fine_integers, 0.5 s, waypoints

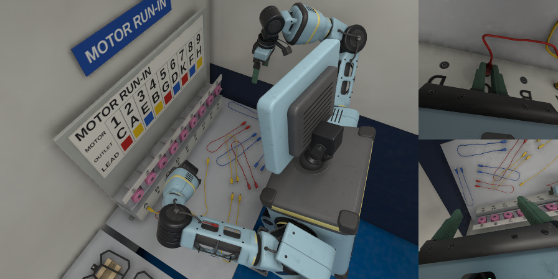R 380 -318 1293, 0 0 -100, 0 100 0, 110. L 587 110 860, 48 0 -88, 0 100 0, 12. Base. Camera 192 444 1910, 28 -49 -83, -87 -48 -1
37961,-31847,129256,7,31398,-2,11000,58678,10953,85980,21,26393,56,1192,0,0,0

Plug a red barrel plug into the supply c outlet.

38154,-31846,129194,6,31414,0,11000,60601,11105,85943,-91,26313,64,0,-12,3,1
